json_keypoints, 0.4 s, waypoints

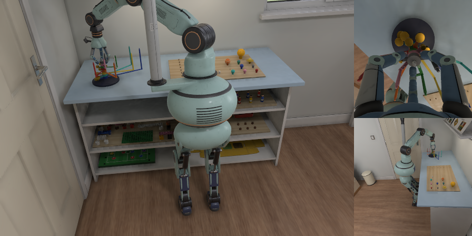R 407 512 917, 3 3 -100, 51 -86 -1, 39, tips 0 -27 146, 24 13 146, -24 14 147. Base. Camera -1275 254 1536, 84 -9 -54, -14 -99 -5
{"arm": {"points": [403.3, 508.4, 1037.1, 391.9, 537.2, 917.5, 421.8, 486.4, 917.0], "thumb": [0.0, -27.2, 146.1], "index": [24.0, 13.5, 146.4], "middle": [-24.0, 13.7, 146.7]}, "base": [0.0, 0.0, 0.000]}

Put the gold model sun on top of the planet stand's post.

{"arm": {"points": [404.0, 503.4, 1084.6, 391.9, 533.3, 965.0, 423.2, 480.2, 964.4], "thumb": [0.0, -30.8, 146.6], "index": [26.6, 15.1, 146.4], "middle": [-26.7, 15.1, 146.8]}}
